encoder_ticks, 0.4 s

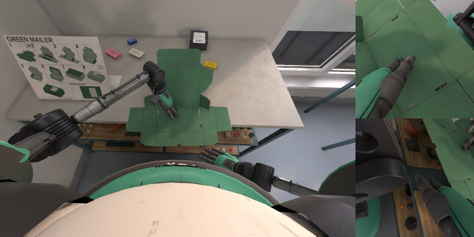R joints -20 68 -47 127 9 -33 23, 159 -178 751, -10 -11 -99, 65 75 -14, 28, tips 56 104 74, 27 144 97, 5 150 106, -17 145 98, -39 120 88. L joints 40 26 -56 88 50 -91 -38, 408 116 833, -10 54 -84, -3 84 54, 28, tips 56 -104 74, 27 -143 96, 7 -150 106, -18 -145 98, -40 -121 88. Torso joints 348. Base. Head 2 60. Camera 79 3 1386, 47 2 -88, 4 -100 0
1822,2822,1517,3496,2155,1671,2307,28,56,104,74,27,144,97,5,150,106,-17,145,98,-39,120,88,2500,2340,1408,3044,2615,1015,1612,28,56,-104,74,27,-143,96,7,-150,106,-18,-145,98,-40,-121,88,348,0,0,2048,2072,2731

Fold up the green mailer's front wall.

1851,2803,1493,3497,2150,1651,2312,28,56,103,74,27,144,97,5,153,102,-17,144,97,-40,123,85,2508,2324,1390,3021,2598,1003,1621,29,56,-104,74,27,-143,96,1,-154,98,-18,-145,98,-40,-122,86,347,0,0,2048,2072,2730
